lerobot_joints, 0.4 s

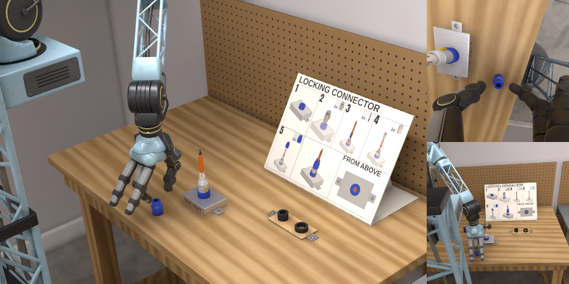R joints -15 79 -31 140 -45 -47 -142, 332 -121 78, 0 1 -100, -100 -8 0, 48, tips 0 -37 176, 30 123 159, 0 34 178, -30 125 157. Torso joints 852. Camera -576 -1513 1071, 55 69 -46, 75 -65 -8
{"j1.pos": -15.2, "j2.pos": 78.9, "j3.pos": -31.2, "j4.pos": 140.4, "j5.pos": -44.9, "j6.pos": -47.2, "j7.pos": -141.7, "grip.pos": 31, "thumb_x.pos": 0.0, "thumb_y.pos": -36.8, "thumb_z.pos": 176.1, "index_x.pos": 30.3, "index_y.pos": 122.7, "index_z.pos": 158.9, "middle_x.pos": 0.0, "middle_y.pos": 34.2, "middle_z.pos": 178.5, "ring_x.pos": -30.3, "ring_y.pos": 124.5, "ring_z.pos": 156.8, "t1.pos": 852.3}

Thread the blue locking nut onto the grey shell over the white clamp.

{"j1.pos": -20.2, "j2.pos": 81.7, "j3.pos": -32.3, "j4.pos": 141.3, "j5.pos": -43.0, "j6.pos": -50.8, "j7.pos": -149.6, "grip.pos": 32, "thumb_x.pos": 0.0, "thumb_y.pos": -36.9, "thumb_z.pos": 176.0, "index_x.pos": 30.3, "index_y.pos": 125.6, "index_z.pos": 156.0, "middle_x.pos": 0.0, "middle_y.pos": 34.8, "middle_z.pos": 178.4, "ring_x.pos": -30.3, "ring_y.pos": 124.7, "ring_z.pos": 156.7, "t1.pos": 852.4}
